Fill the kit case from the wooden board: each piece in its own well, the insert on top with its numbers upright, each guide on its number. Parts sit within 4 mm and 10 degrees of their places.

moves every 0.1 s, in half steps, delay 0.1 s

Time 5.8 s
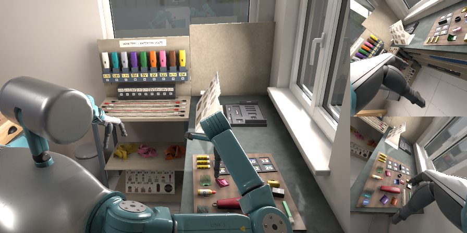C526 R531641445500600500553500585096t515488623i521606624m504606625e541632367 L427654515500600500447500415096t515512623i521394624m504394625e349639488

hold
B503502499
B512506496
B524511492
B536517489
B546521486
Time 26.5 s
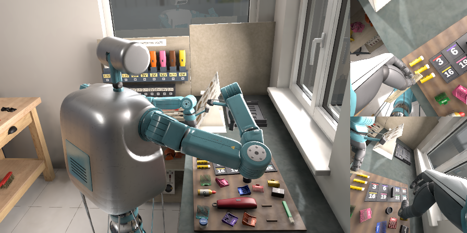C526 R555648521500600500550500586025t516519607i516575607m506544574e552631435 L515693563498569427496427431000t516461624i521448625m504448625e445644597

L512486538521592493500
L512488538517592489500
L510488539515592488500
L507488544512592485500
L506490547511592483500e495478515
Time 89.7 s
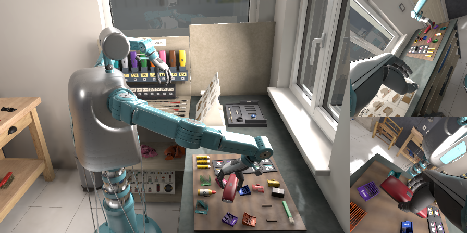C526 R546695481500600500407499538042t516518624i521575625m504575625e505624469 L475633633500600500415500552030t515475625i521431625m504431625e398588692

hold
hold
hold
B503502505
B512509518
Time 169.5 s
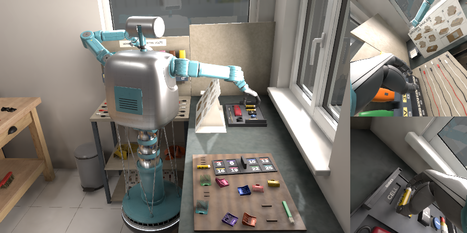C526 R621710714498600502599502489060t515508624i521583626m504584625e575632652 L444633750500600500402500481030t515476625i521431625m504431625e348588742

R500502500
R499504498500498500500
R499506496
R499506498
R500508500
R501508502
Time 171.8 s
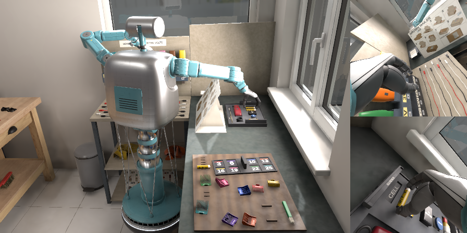C526 R621712714498600502599502490066t515506624i521587626m504587625e575633652 L444633750500600500402500481030t515476625i521431625m504431625e348588742

R489422500500498500500i500504500m500504500
R479406501m500503500
R463402503500496500500
R453408504
R455428505498498501500
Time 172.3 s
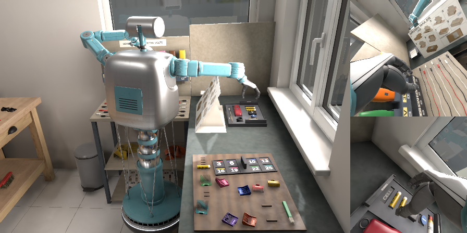C526 R616690714499600502600501492073t515503624i521591626m504591625e578622644 L444633750500600500402500481030t515476625i521431625m504431625e348588742

R466450506498500501500
R482476504
R494492502
hold
hold
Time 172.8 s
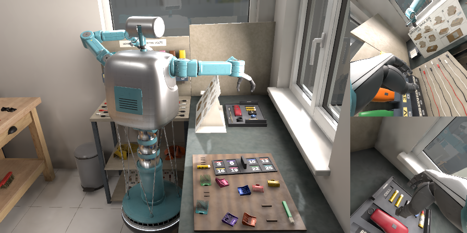C526 R610681715499600501600501492073t515503624i521591626m504591625e578620644 L444633750500600500402500481030t515476625i521431625m504431625e348588742

B499500499
B491502489
B477505473
B463508456
B453510444
B450511441
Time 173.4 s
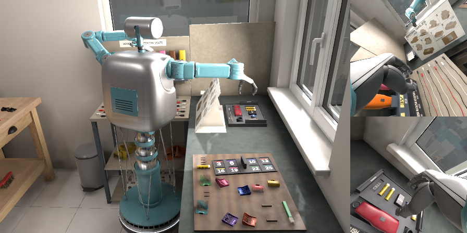C526 R608681689499600501598502483073t515503624i521591626m504591625e568620616 L447633740500600500400500491030t515476625i521431625m504431625e351588741

B455510446
B466508459
B481504477
B491501489
B486499483
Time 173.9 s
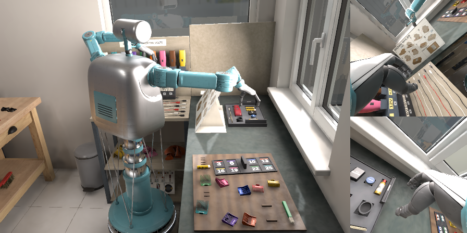C526 R600680648499600502595501468073t515503624i521591626m504591625e552620586 L448632722500600500400500506030t515476625i521431625m504431625e354588739

B472498465
B457498449
B450499442
B450499443
B458499451
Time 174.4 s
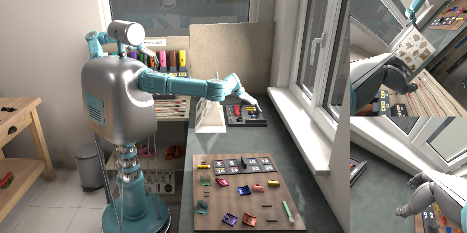C526 R592681610499600502589502455073t515503624i521591626m504591625e536620557 L452632705500600500402500520030t515476625i521431625m504431625e360588735

B471499466
B486499483
B491497488
B482494476
B467490458
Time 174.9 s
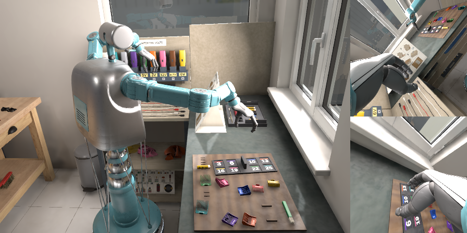C526 R580681578499600501583502445073t515503624i521591626m504591625e515621528 L453633689500600500405500532030t515476625i521431625m504431625e366588728

B456487445
B452485441
B456486445
B466490457
B480494475
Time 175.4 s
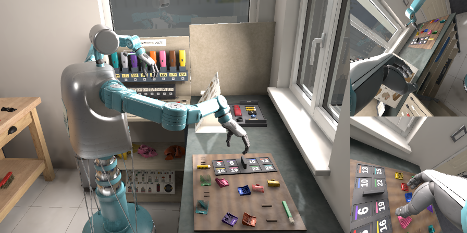C526 R558681528500600502572502430073t515503624i521591626m504591625e488620494 L454632660500600500413500549030t515475625i521431625m504431625e375588717

hold
hold
hold
hold
hold
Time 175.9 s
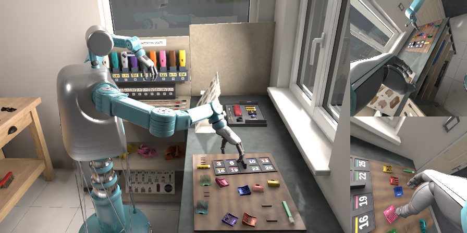C526 R552681518499600502569502427073t515503624i521591626m504591625e480620486 L453633655500600500415500553030t515476625i521431625m504431625e377588714

hold
hold
hold
hold
R499502503500498500500
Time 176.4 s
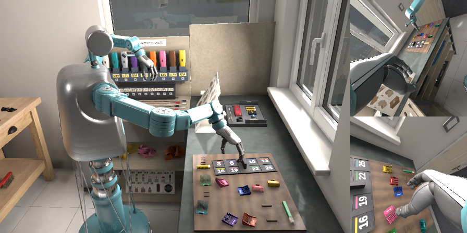C526 R552681517500600502569502427073t515503624i521591626m504591625e480620486 L453633654500600500415500553030t515476625i521431625m504431625e377588714

R494512513497490499500
R482530534494472496500
R465550557492454496500e493506492
R441564579492438496500e494508494
R419570593496430499500e490514491
